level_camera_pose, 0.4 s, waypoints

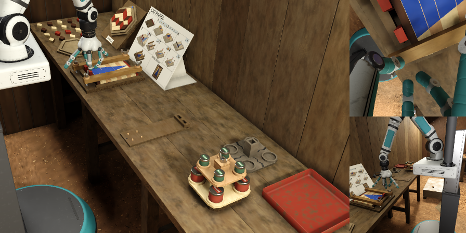R -347 905 1741, 0 100 1, 66 1 -75, 26, tips 0 -21 146, 110 -35 132, 12 17 147, -12 17 147, -110 -36 132. Base. Camera 1827, 3 56 83, 100 -5 0
R413726685500600501566501425026t500500500i500500500m500500500r500500500l500500500 B500500500

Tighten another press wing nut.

R428724695500600500599500484027t500501500i504499496r500501500l497499498
